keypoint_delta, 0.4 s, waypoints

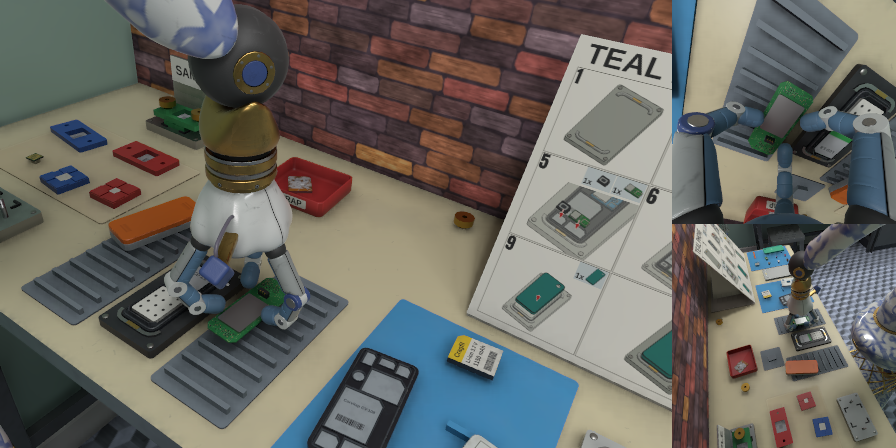R -64 389 414, 0 100 0, -82 0 57, 42, tips 0 -32 134, 23 15 131, -23 15 131. Base. Camera 407, 4 57 82, 100 -7 0

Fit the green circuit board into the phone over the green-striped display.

R500492500488499508513499491t500503499i499498499m502498499 B500500500
